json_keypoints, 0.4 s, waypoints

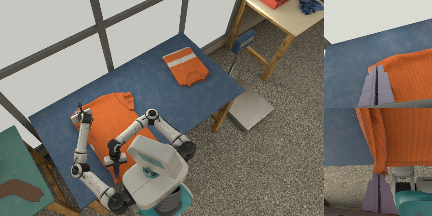R 240 158 87, -32 29 -90, -34 -92 -17, 2. L 743 142 160, 71 7 -70, -3 -99 -12, 2. Base. Camera -229 217 1684, 37 -32 -87, -62 -79 3
{"right": {"points": [279.0, 123.7, 195.2, 243.9, 168.5, 89.0, 236.3, 148.3, 85.3]}, "left": {"points": [658.4, 134.4, 244.7, 743.1, 131.3, 159.0, 743.7, 153.6, 161.7]}, "base": [0.0, 0.0, 0.000]}

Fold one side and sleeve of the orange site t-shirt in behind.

{"right": {"points": [275.5, 104.7, 194.6, 241.9, 148.8, 87.7, 235.8, 128.7, 83.4]}, "left": {"points": [658.4, 94.3, 243.9, 742.0, 91.1, 157.3, 742.6, 111.0, 159.4]}, "base": [-0.3, 0.0, 0.000]}
